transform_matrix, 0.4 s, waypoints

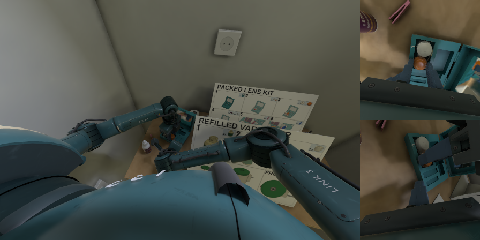R 385 132 23, 70 7 -71, 70 -28 66, 0. L 440 172 37, 0 1 -100, 96 -29 0, 31. Base. Head 17 49. Camera 104 23 578, 63 19 -75, 29 -96 0
right matrix: 0.150 0.702 0.697 0.385 0.959 -0.276 0.072 0.132 0.243 0.657 -0.714 0.023; gripper: 0.000
left matrix: 0.289 0.957 0.001 0.440 0.957 -0.289 0.005 0.172 0.005 0.000 -1.000 0.037; gripper: 0.031
base: 0.000 0.000 0.000
head: 0.297 0.854

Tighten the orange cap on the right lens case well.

left matrix: 0.698 0.716 -0.003 0.440 0.716 -0.698 0.002 0.174 -0.001 -0.003 -1.000 0.036; gripper: 0.022
head: 0.296 0.853
